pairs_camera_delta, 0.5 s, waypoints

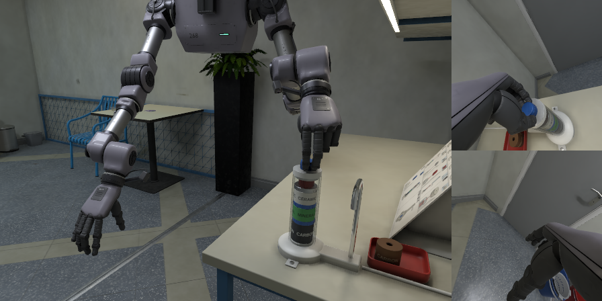R -314 232 784, 0 96 28, -33 26 -91, 96, tips 15 -12 123, 26 105 124, 5 106 125, -16 106 122, -40 102 103. L 172 23 618, 1 96 28, 12 -28 95, 22, tips 15 -28 124, 22 -66 125, 5 -64 125, -12 -41 57, -27 -39 52. Base. Camera 1226, 0 -96 -28

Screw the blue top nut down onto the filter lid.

R: position x=-1 y=+0 z=-1 rotation rx=-0.1 ry=+0.0 rz=+0.1 | L: position x=-1 y=-1 z=-1 rotation rx=+0.0 ry=+40.3 rz=+12.6 grip=-15 thumb thumb_x=+1 thumb_y=-12 thumb_z=-3 index index_x=-1 index_y=+6 index_z=-1 middle middle_x=+0 middle_y=+5 middle_z=-2 ring ring_x=+0 ring_y=-2 ring_z=-1 little little_x=+0 little_y=-1 little_z=-1 | base forward=+0 left=+0 turn_left=+0.0
